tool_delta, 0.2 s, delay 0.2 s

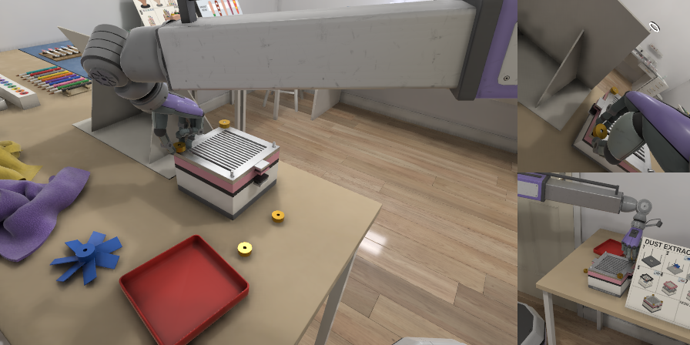R -147 339 562, 0 100 1, 60 -1 80, 21, tips 15 28 122, 24 63 123, 7 64 123, -9 31 78, -19 32 70. Base. Camera 1216, 3 58 81, 100 -5 0

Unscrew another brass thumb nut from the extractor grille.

R500500500501500479482t502517495i498492498m499489497r500498494l502500494 B500500500
